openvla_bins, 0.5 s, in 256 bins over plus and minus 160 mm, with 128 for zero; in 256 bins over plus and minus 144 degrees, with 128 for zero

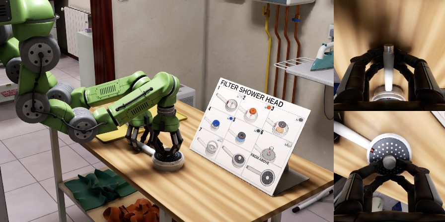R -2 146 1614, 1 92 38, 95 11 -29, 23, tips 18 -19 147, 18 20 146, -18 7 142, -18 -5 142. L -101 132 1766, 0 93 38, 78 -24 58, 17, tips 18 15 146, 18 -19 146, -18 -18 146, -18 16 146. Base. Camera 806, 0 -93 -38

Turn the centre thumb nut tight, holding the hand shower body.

128 128 128 128 128 128 75 128 112 132 128 151 135 128 144 133 128 111 133 128 128 128 128 128 128 5 128 128 128 128 128 128 128 128 128 128 128 129 128 128 128
